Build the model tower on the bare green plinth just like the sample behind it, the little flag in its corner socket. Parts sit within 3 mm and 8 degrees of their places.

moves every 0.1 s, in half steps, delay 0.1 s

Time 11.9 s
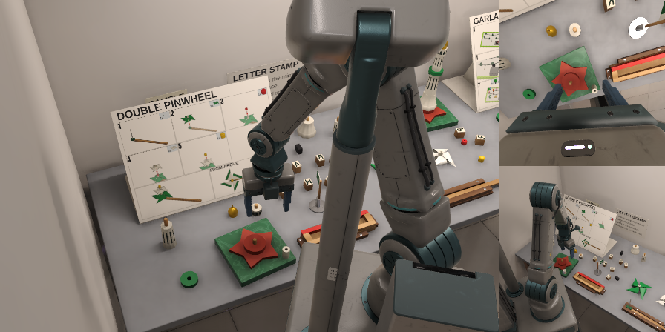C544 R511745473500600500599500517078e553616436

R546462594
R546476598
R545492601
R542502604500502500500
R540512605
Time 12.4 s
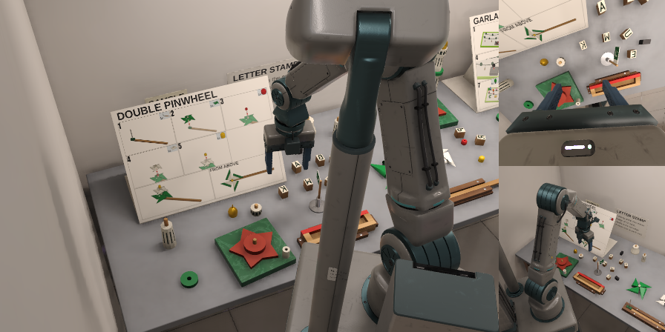C544 R524737499500600500599500517078e559619446

R537518604
R535524602
R533528603
R531532604502502499500
R529534605
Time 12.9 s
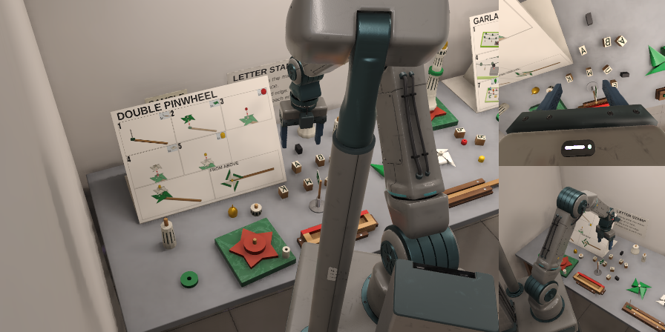C544 R534743527500600500599500516078e560631465

R526536603
R524538602
R520538604
R516536605
R511532603
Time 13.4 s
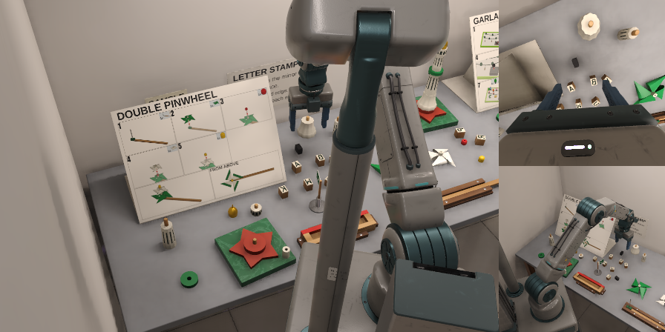C544 R541753555500600500599500515078e561652484

R507528598
R500520585
R496512568
R495504538
hold
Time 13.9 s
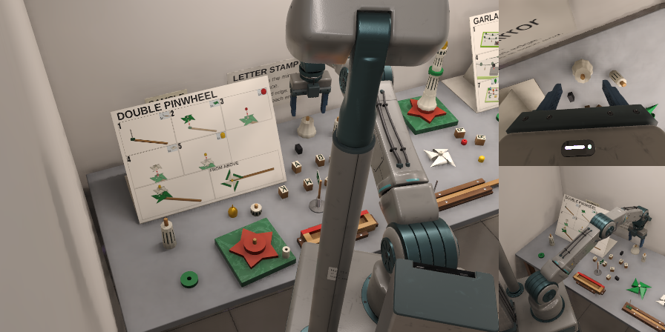C544 R543759577500600500599500515078e560676495

hold
R500500500500502500500
hold
hold
R503526497500498500500
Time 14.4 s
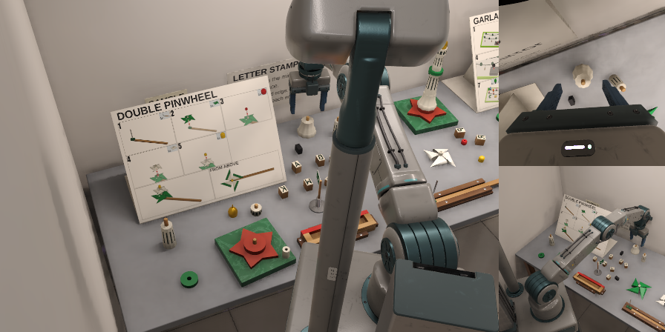C544 R542759578500600500599500514078e560676495

R505556496
R504574499500498500500
R502572499
R502560499
R500544500
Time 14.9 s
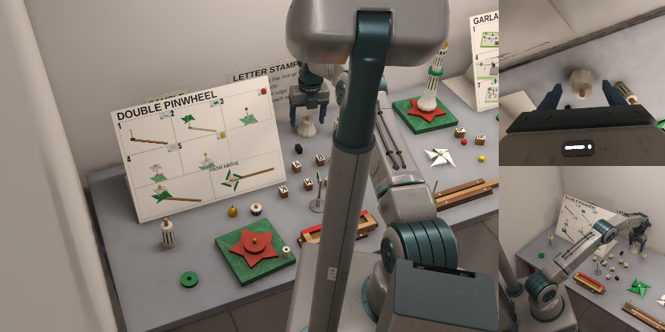C544 R543775577500600500599500515078e560685497

R500524500
hold
hold
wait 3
R500498500500500500460
R500500500500500500460
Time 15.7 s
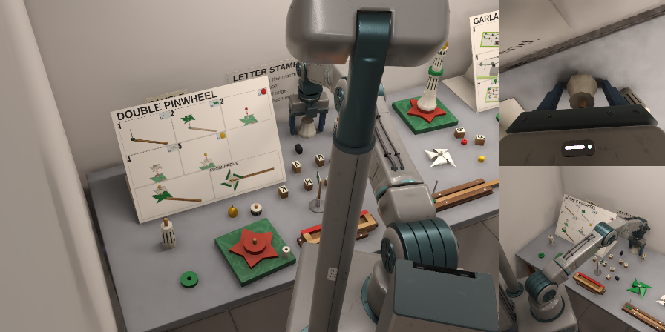C544 R543779577500600500599500515078e560687497

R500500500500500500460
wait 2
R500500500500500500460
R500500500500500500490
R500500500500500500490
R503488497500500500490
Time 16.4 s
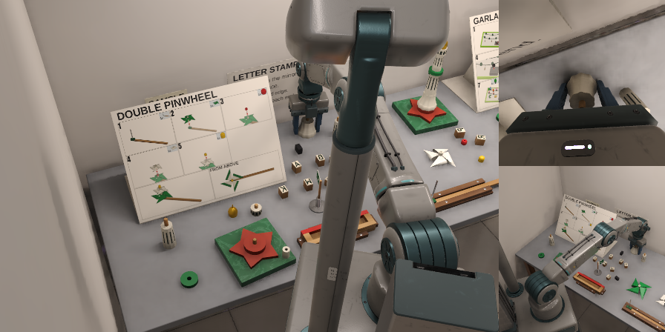C544 R543779577500600500599500515056e560687497

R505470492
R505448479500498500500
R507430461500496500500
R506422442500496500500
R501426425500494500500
